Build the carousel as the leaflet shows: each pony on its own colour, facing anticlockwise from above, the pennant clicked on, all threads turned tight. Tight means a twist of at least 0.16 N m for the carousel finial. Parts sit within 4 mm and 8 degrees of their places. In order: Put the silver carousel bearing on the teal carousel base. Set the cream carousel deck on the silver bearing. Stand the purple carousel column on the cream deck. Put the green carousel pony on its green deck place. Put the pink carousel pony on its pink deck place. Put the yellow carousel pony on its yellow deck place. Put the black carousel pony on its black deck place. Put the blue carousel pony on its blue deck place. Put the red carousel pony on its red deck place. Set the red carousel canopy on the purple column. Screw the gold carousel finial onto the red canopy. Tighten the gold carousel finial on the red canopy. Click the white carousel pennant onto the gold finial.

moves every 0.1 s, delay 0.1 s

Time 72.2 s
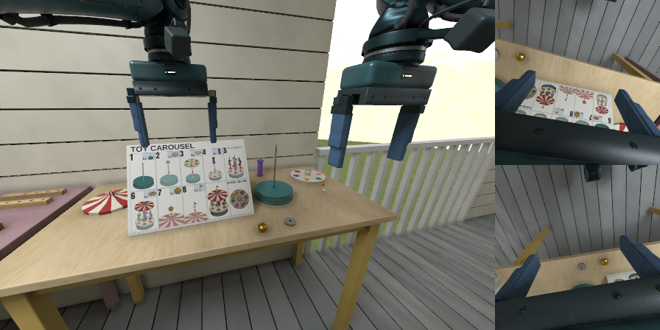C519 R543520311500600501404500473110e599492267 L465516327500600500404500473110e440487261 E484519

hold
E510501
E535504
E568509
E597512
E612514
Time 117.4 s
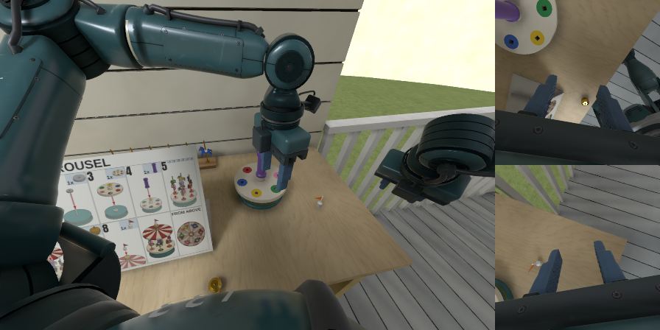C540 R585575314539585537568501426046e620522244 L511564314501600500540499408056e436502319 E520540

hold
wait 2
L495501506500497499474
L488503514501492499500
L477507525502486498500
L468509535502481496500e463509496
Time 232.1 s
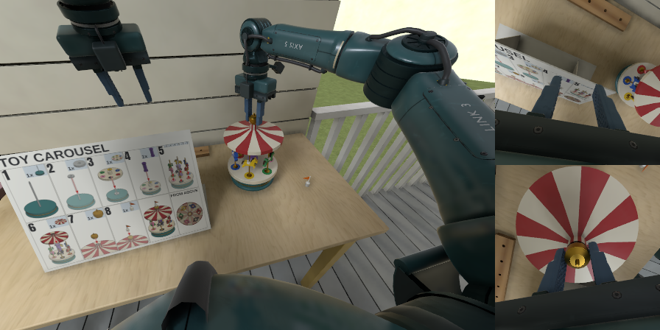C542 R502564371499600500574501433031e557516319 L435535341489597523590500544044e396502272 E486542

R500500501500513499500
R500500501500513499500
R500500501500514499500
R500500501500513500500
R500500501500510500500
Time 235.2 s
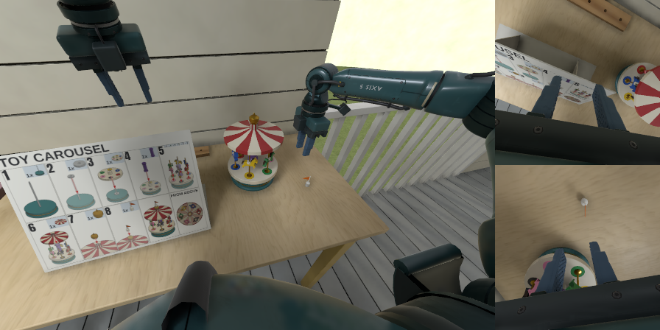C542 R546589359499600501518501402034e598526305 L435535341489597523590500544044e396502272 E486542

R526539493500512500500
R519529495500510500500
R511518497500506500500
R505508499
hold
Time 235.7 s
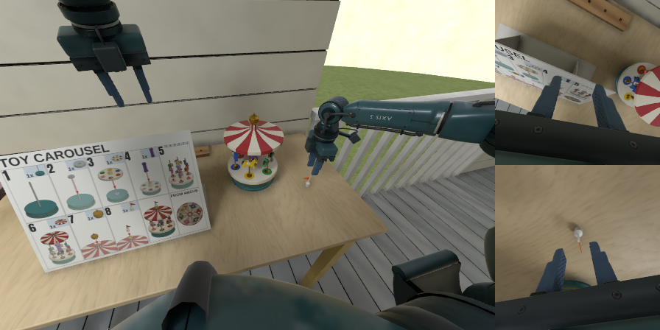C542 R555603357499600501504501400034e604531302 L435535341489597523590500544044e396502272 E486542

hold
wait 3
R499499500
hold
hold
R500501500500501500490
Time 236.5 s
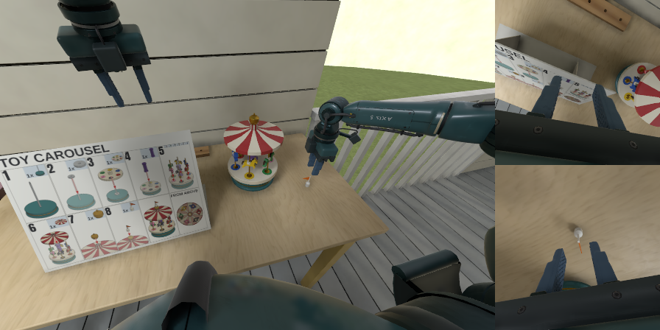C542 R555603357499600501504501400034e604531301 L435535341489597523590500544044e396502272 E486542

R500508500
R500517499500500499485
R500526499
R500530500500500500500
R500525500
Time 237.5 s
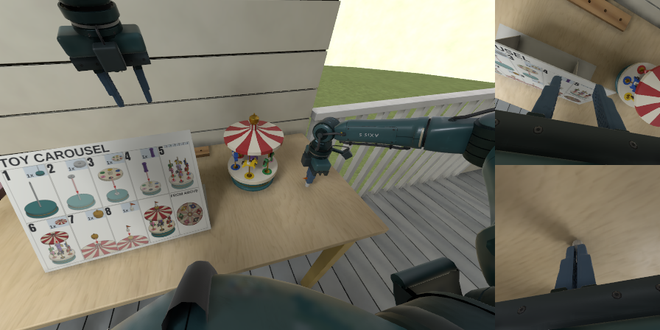C542 R555617357500600500503500400002e602536304 L435535341489597523590500544044e396502272 E486542

R500493500
R499484501
R495472502
R491463505e497484501
R484454508e490479506
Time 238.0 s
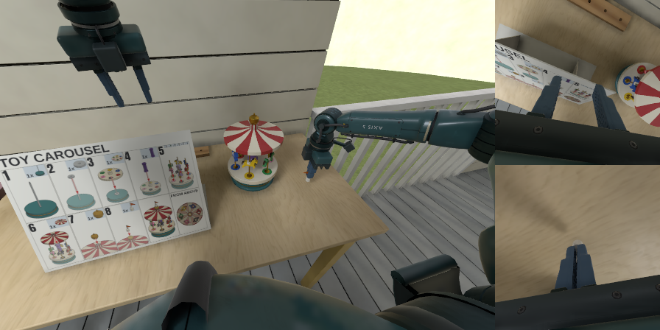C542 R553608357500600501502501400002e602534303 L435535341489597523590500544044e396502272 E486542

R478450510
R473448511
R471449511
R469451510500501500500
R467452509
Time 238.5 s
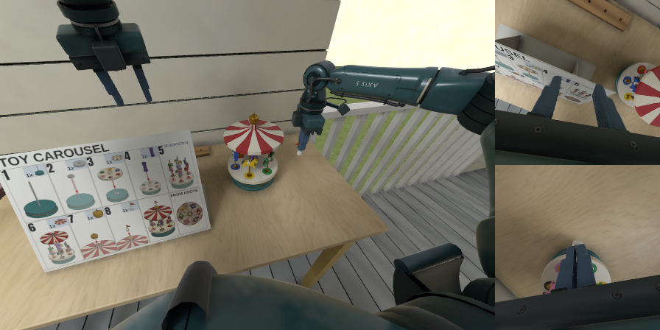C542 R540580363500600500502500400002e594523308 L435535341489597523590500544044e396502272 E486542

R465453508
R462456508500501500500
R459459508500502500500
R456463507501502500500
R454467507
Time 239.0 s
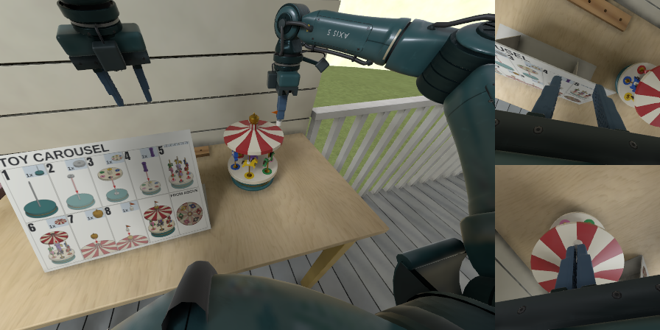C542 R519556368500600500499500400002e574512314 L435535341489597523590500544044e396502272 E486542

R456473508500499500500
R467482506500497500500
R479490504501497500500
R491495502
hold
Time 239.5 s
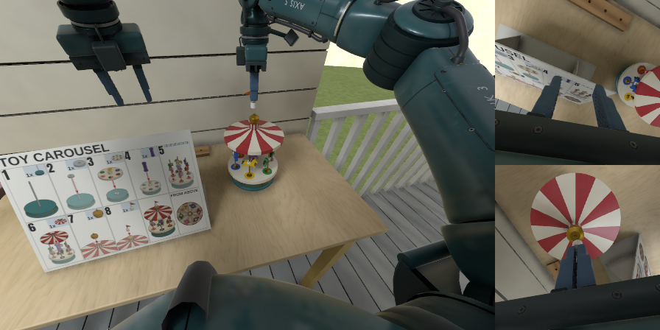C542 R501545370500600500502500400002e552507317 L435535341489597523590500544044e396502272 E486542

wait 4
R501501501
hold
hold
hold
R502504501
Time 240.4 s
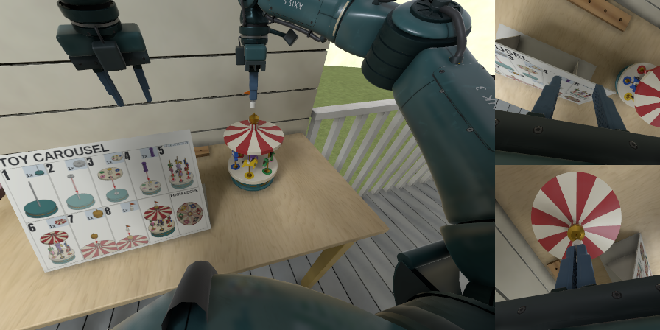C542 R501545371500600501502501400002e551507317 L435535341489597523590500544044e396502272 E486542

R504508502
R504511502
R502512501
R500511500
R500508499
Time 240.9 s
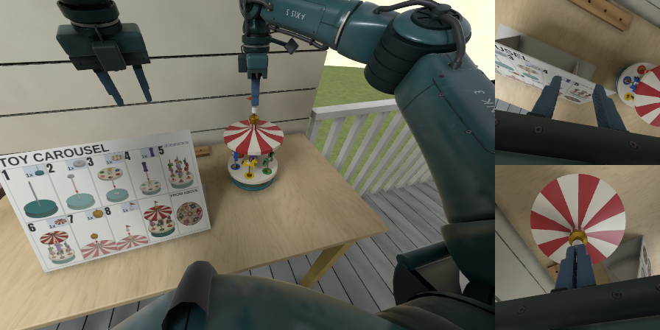C542 R502550371500600501502501400002e553509317 L435535341489597523590500544044e396502272 E486542

R500504500
hold
R500500500
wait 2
R500502500
R500504500499500500500
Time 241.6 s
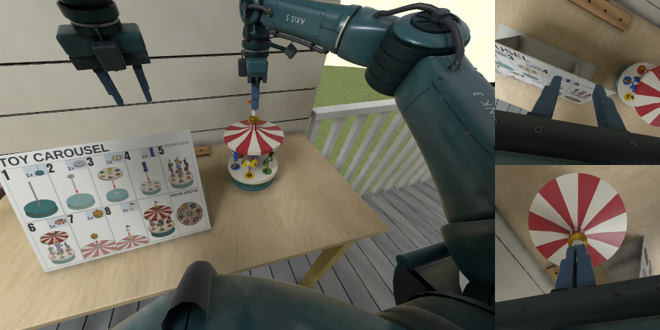C542 R502552371500600501502501400002e554510318 L435535341489597523590500544044e396502272 E486542

R500506500
R500508500
R500510500
R500512500
R500515500
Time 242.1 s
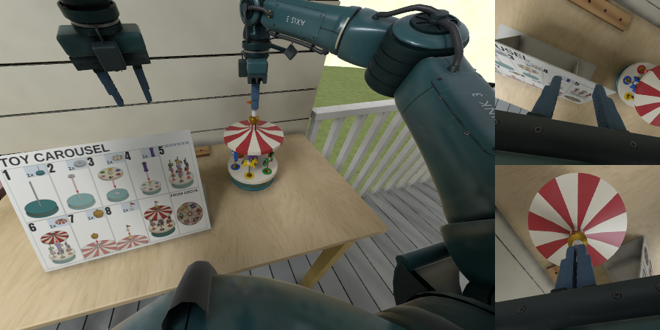C542 R502552372499600501502501400002e554510318 L435535341489597523590500544044e396502273 E486542

R500516500
R500517501
hold
hold
R500519501
R500521501
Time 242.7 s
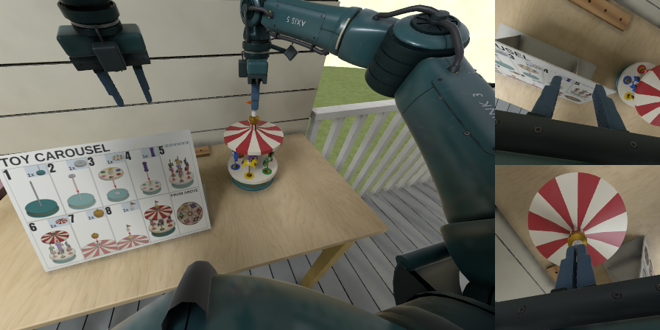C542 R502552372499600501502501400002e554511318 L435535341489597523590500544044e396502273 E486542

R500523501
R500524501
R500525501
hold
hold
hold
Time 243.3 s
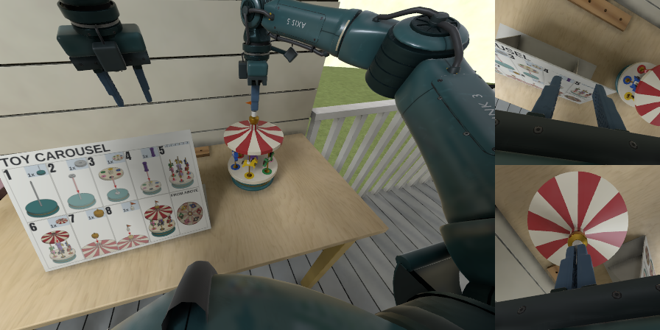C542 R502553372498600502502502400002e555511319 L435535341489597524590500544044e396502273 E486542

R500513501
R500504501
R500501500
R500499500
hold
R500498500
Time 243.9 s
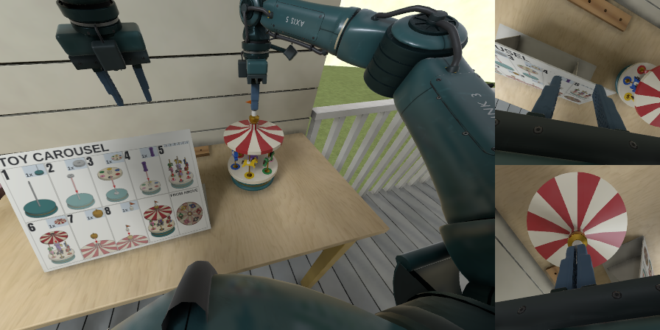C542 R502553371499600500502500400002e554511318 L435535341489597523590500544044e396502272 E486542

hold
hold
R500499500
R500500500500500500517
hold
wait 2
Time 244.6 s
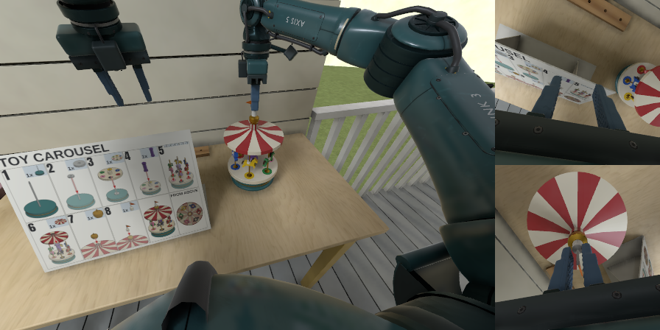C542 R502553371499600500502500400018e554511318 L435535341489597523590500544044e396502272 E486542

R501500500
R501493500
R501483500
R504471501
R511464503
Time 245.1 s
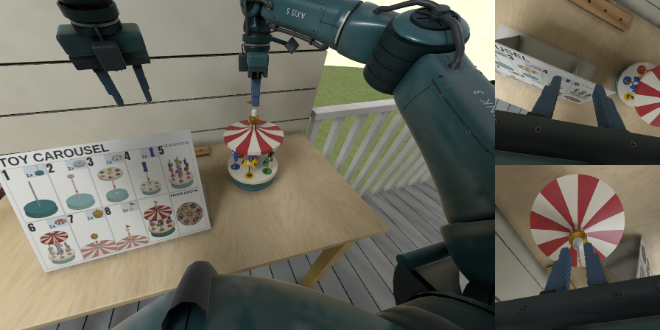C542 R503545372499600500502500400019e552508317 L435535341489597523590500544044e396502272 E486542

R529470507
R546479512
R554483514
R549484512
R535487509
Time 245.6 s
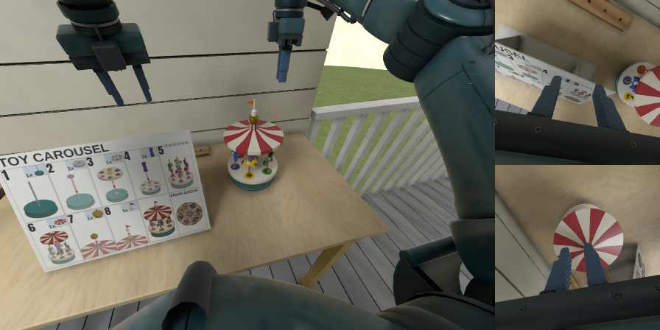C542 R523534377499600500502500400019e557504315 L435535341489597523590500544044e396502272 E486542

R521492505
R510497503
R503499501
hold
hold
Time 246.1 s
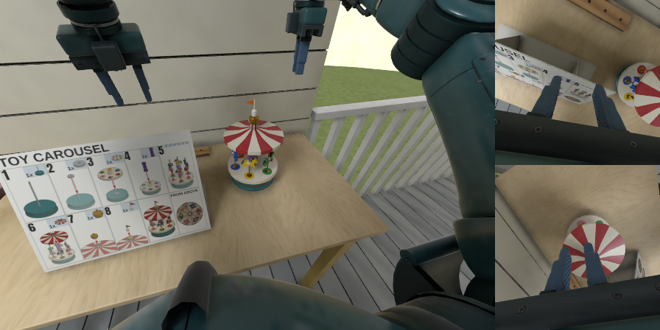C542 R532530379500600500502500400019e559503314 L435535341489597523590500544044e396502272 E486542

hold
hold
hold
hold
hold
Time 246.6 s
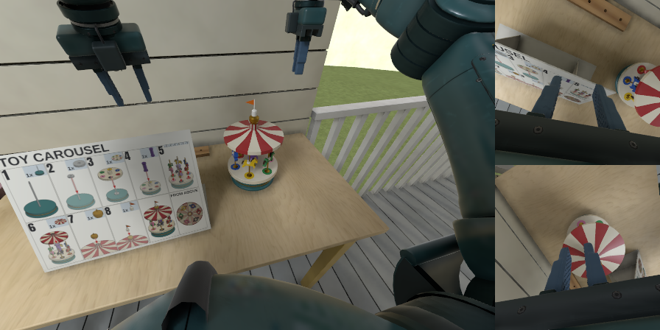C542 R532530379500600500502500400019e559503314 L435535341489597523590500544044e396502272 E486542

hold
hold
hold
hold
hold
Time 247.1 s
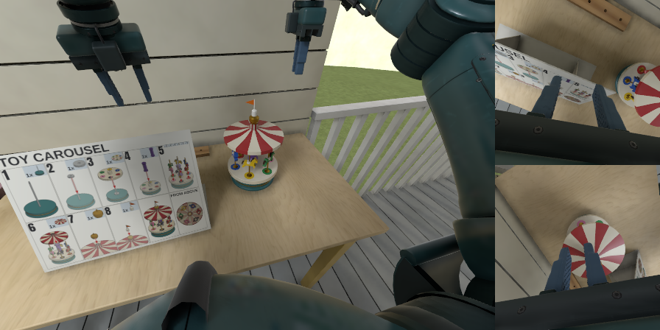C542 R532530379500600500502500400019e559503314 L435535341489597523590500544044e396502272 E486542

done
